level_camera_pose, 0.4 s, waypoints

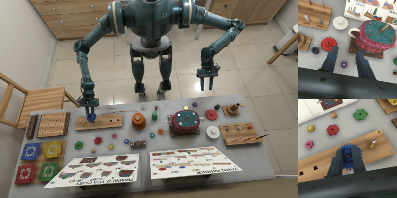R -406 953 347, -7 70 -71, -100 0 9, 20. L 333 822 472, 7 71 -70, -100 1 -9, 40. Base. Camera 1052, -2 90 44, 100 2 0
R399738337493570429400500509020 L583705368507571430400501491040 B500500500

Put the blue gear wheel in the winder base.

R398740332493570429400500509000
